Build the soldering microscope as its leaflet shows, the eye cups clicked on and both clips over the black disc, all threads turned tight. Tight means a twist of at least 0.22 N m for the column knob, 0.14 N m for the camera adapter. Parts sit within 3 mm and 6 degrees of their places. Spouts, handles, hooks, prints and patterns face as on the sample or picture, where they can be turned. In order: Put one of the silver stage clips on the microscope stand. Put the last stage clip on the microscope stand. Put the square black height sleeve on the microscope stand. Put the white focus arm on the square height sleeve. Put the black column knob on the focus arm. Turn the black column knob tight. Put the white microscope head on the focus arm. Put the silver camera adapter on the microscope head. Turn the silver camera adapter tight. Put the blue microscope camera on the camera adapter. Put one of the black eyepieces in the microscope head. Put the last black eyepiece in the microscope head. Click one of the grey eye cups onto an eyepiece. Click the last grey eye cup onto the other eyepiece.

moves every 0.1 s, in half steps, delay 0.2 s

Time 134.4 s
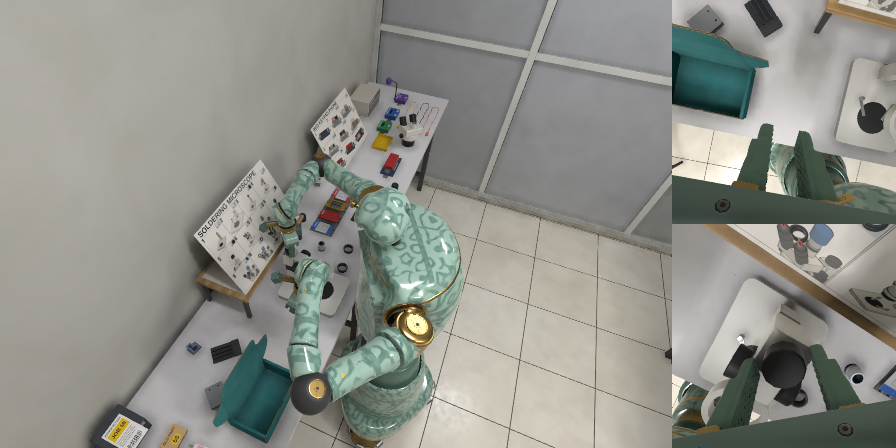C549 R456815490500600500455500590049e486766556 L466780409473595512540500592021e483739331

R500500500500446500500
R500500498500476500500
R500500498500494500460
R500500500500500500460
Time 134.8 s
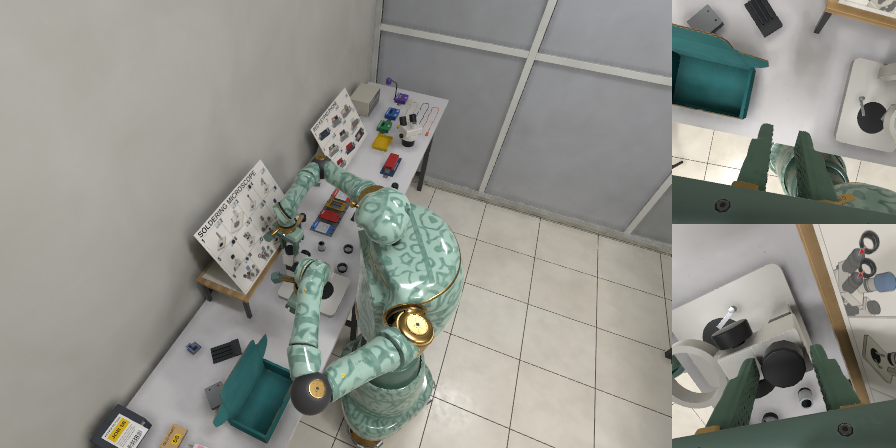C549 R456815490500600499417500556049e486768556 L466780409473595512540500592021e483739331

R502500500500502500490
R502500500500500500490
R502500500500500500490
hold
hold
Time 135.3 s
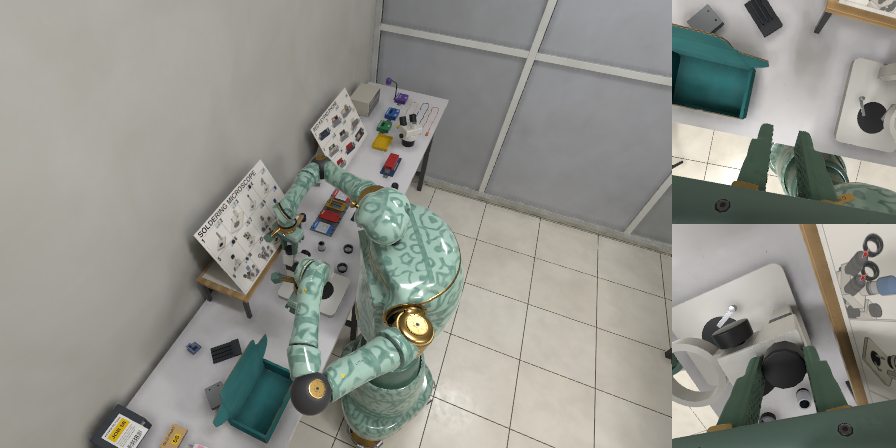C549 R456815490500600499416500555037e486768556 L466780409473595512540500592021e483739331

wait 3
R500500500500544500500
R500500500500588500500
R502500500500602500500
R502500500498604500500
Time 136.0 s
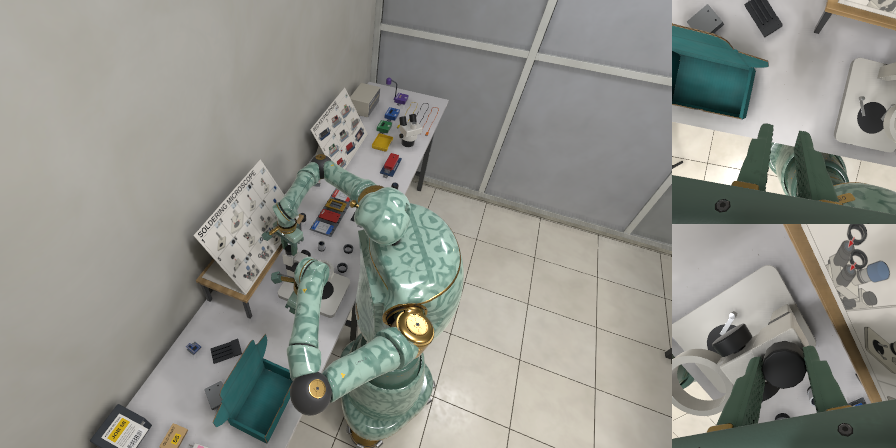C549 R456815490500600499431500572037e486768556 L466780409473595512540500592021e483739331

R502500500498604500500
R502500500498604500500
R502500500498606500500
R502500498496604500500
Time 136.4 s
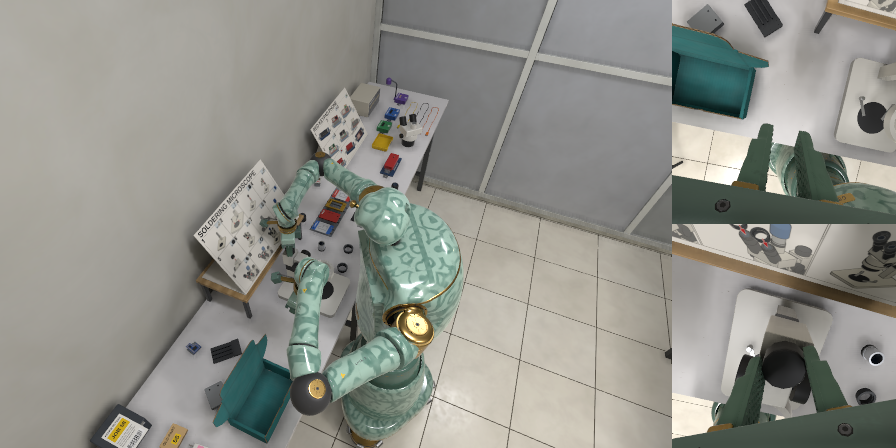C549 R456815490499600500503500600037e486765556 L466780409473595512540500592021e483739331

R502500498496604500500
R502500498496606500500
R502500498496602500500
R502500498496602501500
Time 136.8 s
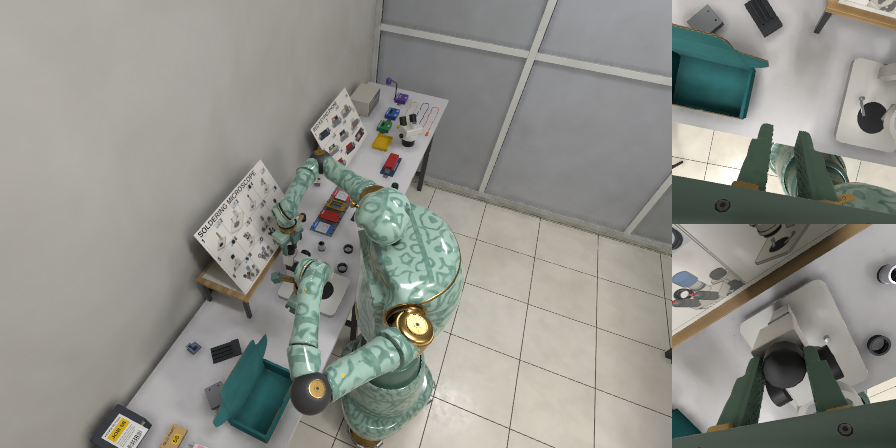C549 R456815490500600501574500568037e485762556 L466780409473595512540500592021e483739331

R500500498496604501500
R500500498498606502500
R500500498498606502500
R500500498498604502500
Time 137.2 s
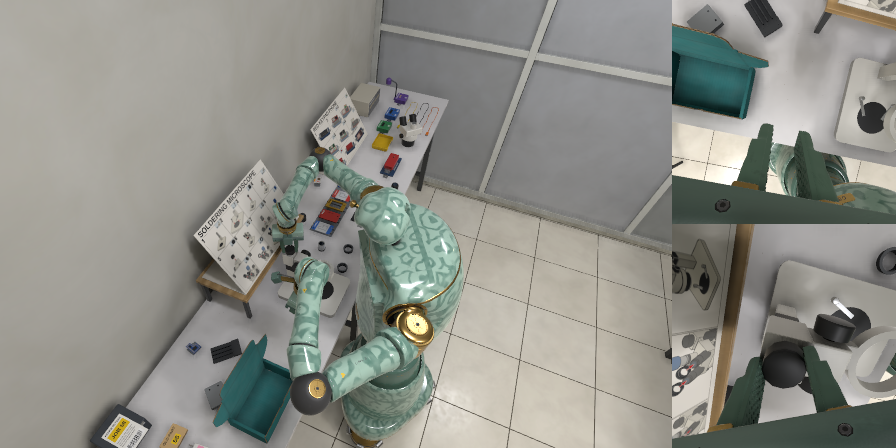C549 R456815490500600500600500496037e485759557 L466780409473595512540500592021e483739331

R500500498498604500500
R500500498498602500500
R500500498498604500500
R500500498498602500500e500482500
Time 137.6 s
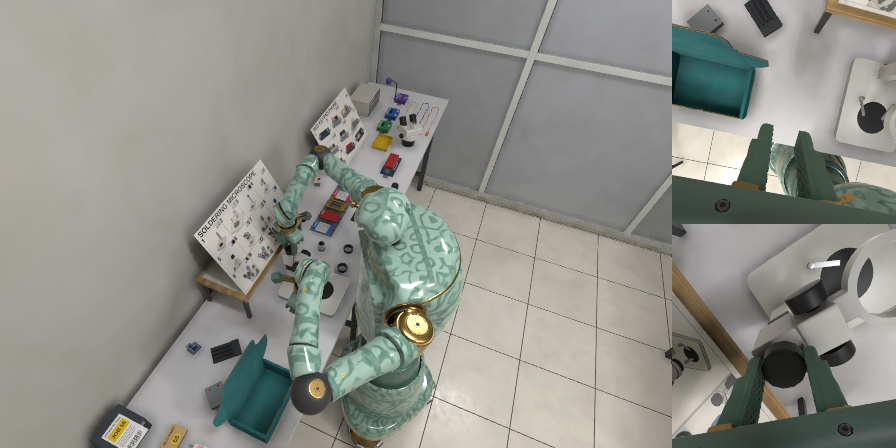C549 R456816490500600500567500426037e485757557 L466780409473595512540500592021e483739331

R500500498498586500500
R500500500498568500500
R500500500498552500500
R500502500498534502500
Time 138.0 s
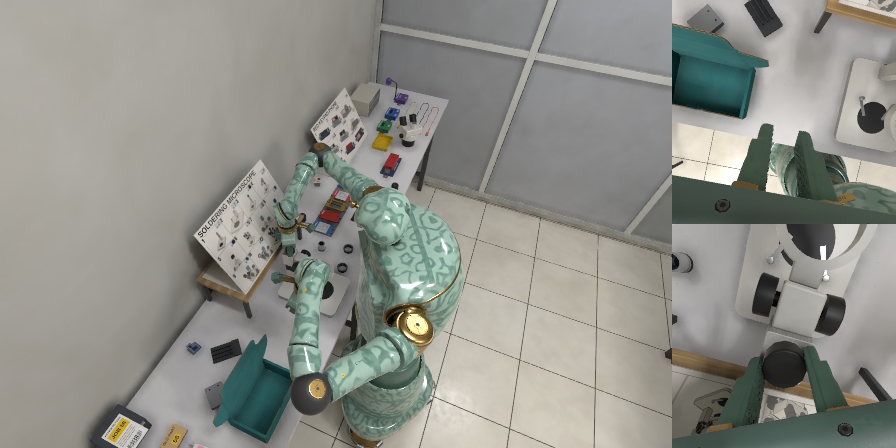C549 R456816490500600500504500400037e485754556 L466780409473595512540500592021e483739331

R500502500498518502500
hold
hold
R500502500498524500500
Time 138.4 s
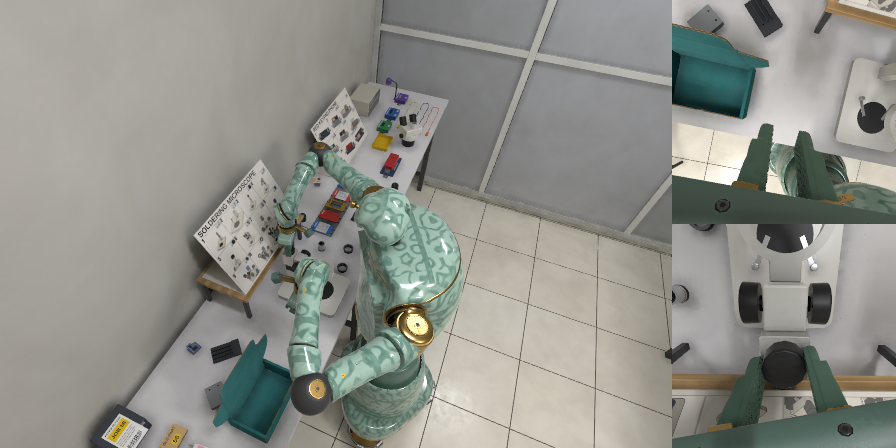C549 R456816490500600500481500402037e485753556 L466780409473595512540500592021e483739331

R500502500498542500500
R500502500498530500500
hold
hold
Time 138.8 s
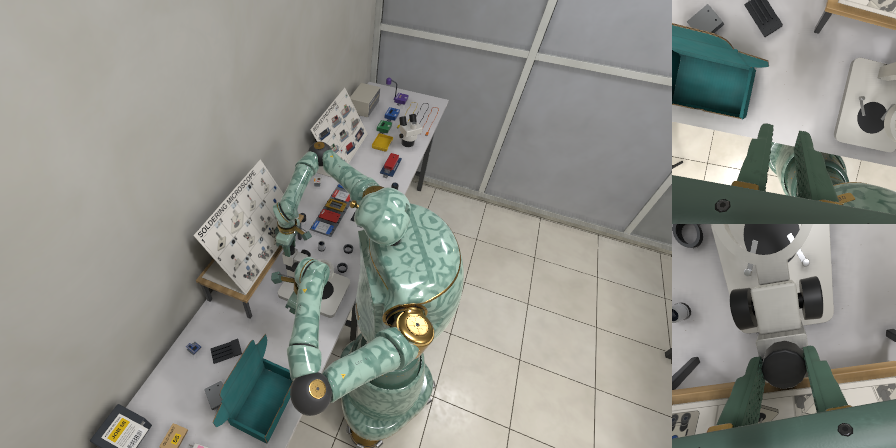C549 R456816490500600500463500407037e485752556 L466780409473595512540500592021e483739331

R500502500498514500500
R500502500498524500500
R500502500498516502500
R500502500498506502500
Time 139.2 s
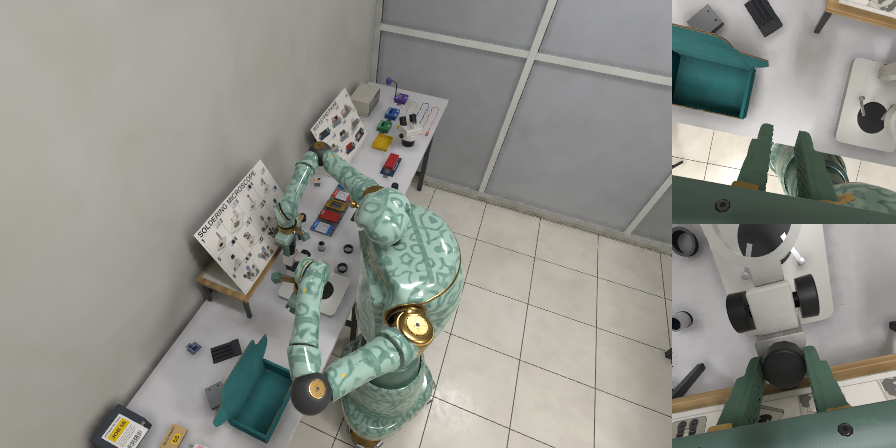C549 R456816490500600500456500410037e485752556 L466780409473595512540500592021e483739331

hold
hold
R500500500500500500500
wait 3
R500500500500500500512
hold
hold
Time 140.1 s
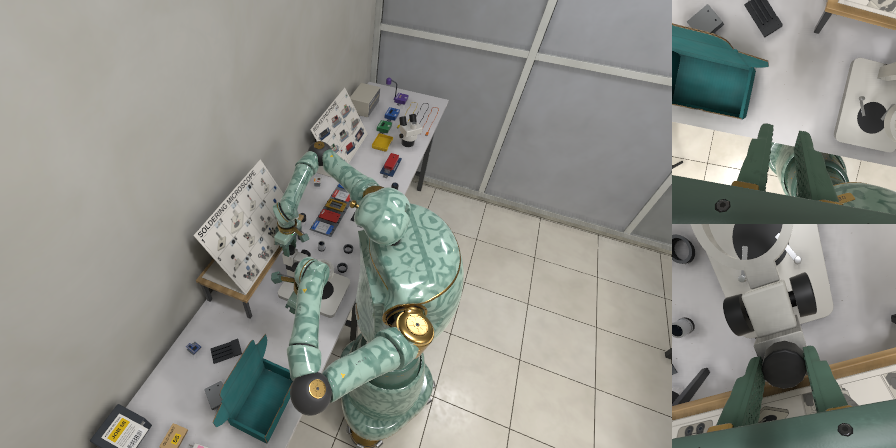C549 R456816490500600500452500412037e485752556 L466780409473595512540500592021e483739331

hold
R502492500
R502478500498502502500
R501466504498500500500
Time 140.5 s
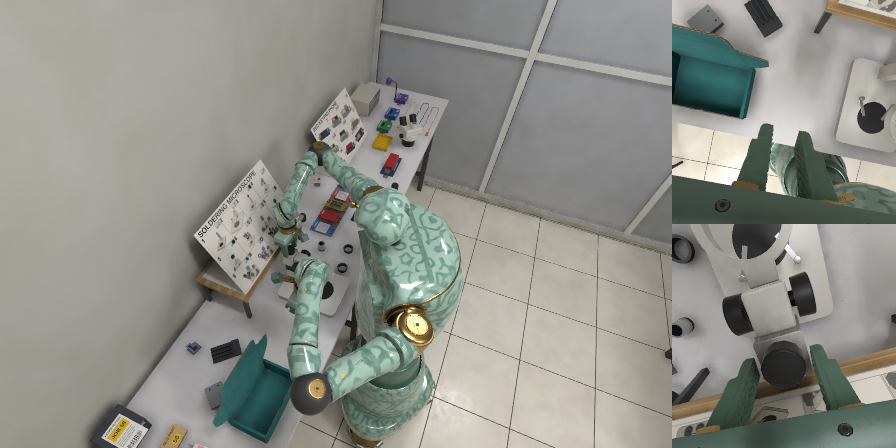C549 R456816490500600500452500412049e485752556 L466780409473595512540500592021e483739331

R504464519498494500500
R509468537500486498500
R514474562500478498500
R520478585500468498508
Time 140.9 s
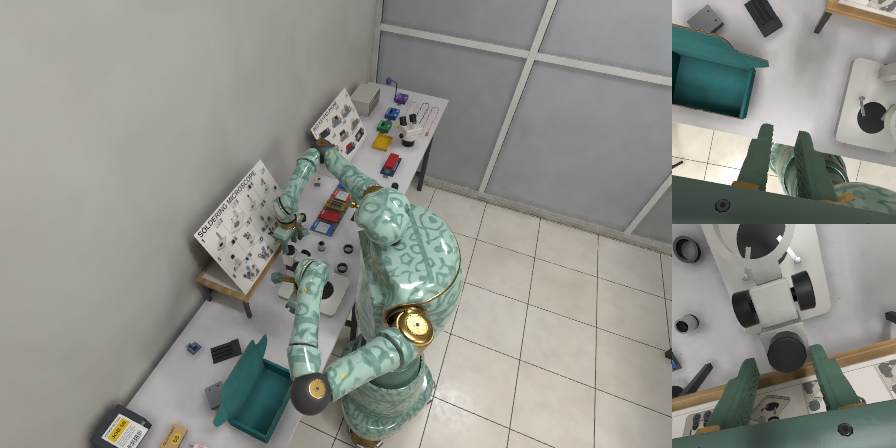C549 R456810492500600499454499411049e488750558 L466780409473595512540500592021e483739331

R525476604500460496500
R528474614501456494500
R528472616501456494500
R524474618501456494500
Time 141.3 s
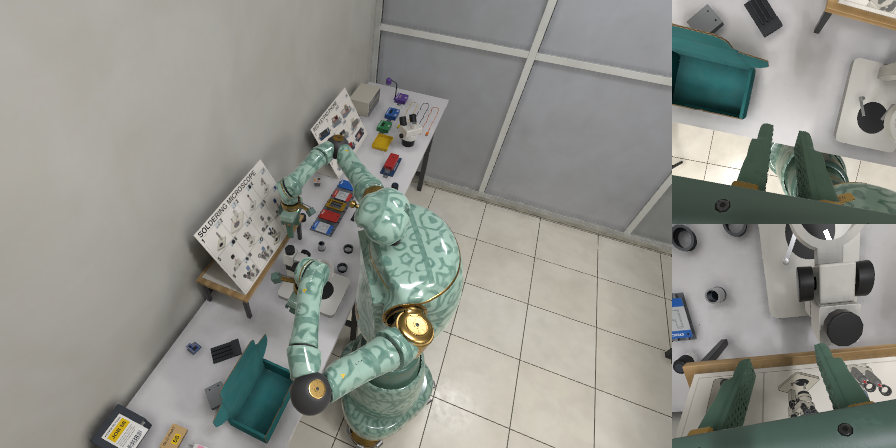C549 R460804509502600499475499403057e504752567 L466780409473595512540500592021e483739331

R520480619503456494500
R510490618502456496500
R498504617502456496500
R484518615505454495500e514514500 Le502500500
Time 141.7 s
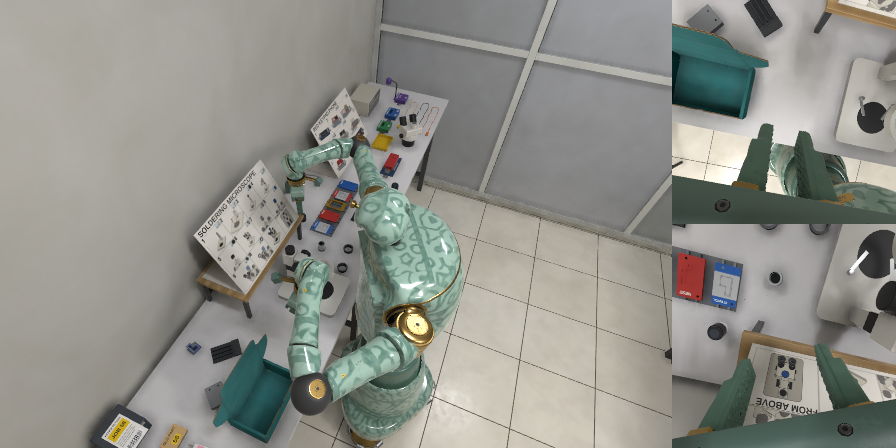C549 R465798535506600499509499400057e524757572 L466780409473595512540500592021e483739331

R472530615505454495500
R464536614504456497500
R462540614506456497500
R462540612506456497500
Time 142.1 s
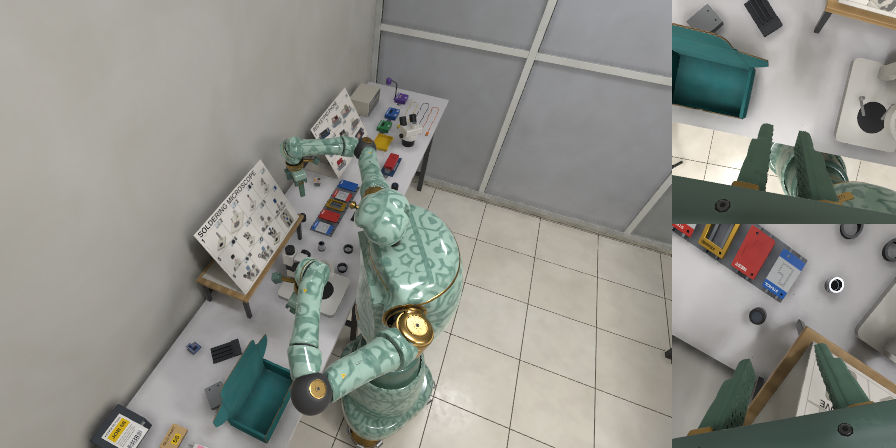C549 R462802560509600502541498409057e528760572 L466780409473595512540500592021e483739331

R462538608506456499500
R466534597506462501500
R470526581506468501500e463486493
R479518558506476501500e468488494
